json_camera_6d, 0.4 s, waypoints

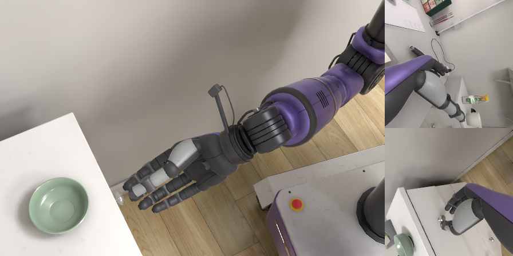R -130 141 1227, -83 52 -19, -21 2 98, 45, tips 27 46 218, 37 117 219, 7 117 219, -22 118 213, -48 122 191. L 307 701 737, -88 -47 8, 48 -87 9, 168, tips 26 18 216, 37 -182 218, 7 -183 219, -22 -184 213, -49 -181 180. Camera 1199, 4 -49 -87
{"right": {"position": [-0.130, 0.141, 1.227], "rotation": [-0.517, -0.851, -0.091, -0.209, 0.022, 0.978], "gripper": 0.045, "thumb": [0.027, 0.046, 0.218], "index": [0.037, 0.117, 0.219], "middle": [0.007, 0.117, 0.219], "ring": [-0.022, 0.118, 0.213], "little": [-0.048, 0.122, 0.191]}, "left": {"position": [0.307, 0.701, 0.737], "rotation": [-0.031, -0.117, -0.993, 0.479, -0.873, 0.089], "gripper": 0.168, "thumb": [0.026, 0.018, 0.216], "index": [0.037, -0.182, 0.218], "middle": [0.007, -0.183, 0.219], "ring": [-0.022, -0.184, 0.213], "little": [-0.049, -0.181, 0.180]}}

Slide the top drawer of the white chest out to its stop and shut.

{"right": {"position": [-0.164, 0.156, 1.217], "rotation": [-0.516, -0.851, -0.093, -0.209, 0.020, 0.978], "gripper": 0.045, "thumb": [0.027, 0.046, 0.218], "index": [0.037, 0.117, 0.220], "middle": [0.007, 0.117, 0.219], "ring": [-0.022, 0.118, 0.213], "little": [-0.048, 0.122, 0.191]}, "left": {"position": [0.307, 0.701, 0.737], "rotation": [-0.030, -0.117, -0.993, 0.480, -0.873, 0.089], "gripper": 0.168, "thumb": [0.026, 0.018, 0.216], "index": [0.037, -0.182, 0.218], "middle": [0.007, -0.183, 0.219], "ring": [-0.022, -0.184, 0.213], "little": [-0.049, -0.181, 0.180]}}
